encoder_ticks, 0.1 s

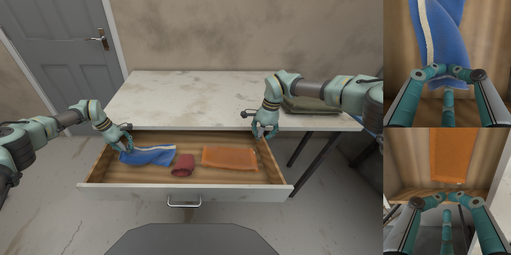R joints 102 32 -121 65 -95 86 -148, 616 -287 819, 0 0 -100, 87 -50 0, 21, tips 0 -10 147, 9 5 147, -31 18 147. L joints 82 37 -101 51 -87 82 -166, 621 293 731, 1 -37 -93, -86 -47 17, 10, tips 0 11 147, 10 -5 147, -16 -5 149. Torso joints 251. Base. Head 0 40. Camera 112 1 1296, 76 0 -65, 0 -100 0
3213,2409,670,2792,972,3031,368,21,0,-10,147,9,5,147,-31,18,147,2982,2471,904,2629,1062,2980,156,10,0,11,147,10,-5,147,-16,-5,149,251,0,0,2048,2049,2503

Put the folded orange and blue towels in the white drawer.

3213,2410,670,2793,972,3031,368,21,0,-10,147,9,5,147,-31,18,147,2983,2446,901,2574,1057,2982,129,0,0,10,147,9,-5,147,-1,-1,142,251,0,0,2048,2050,2504
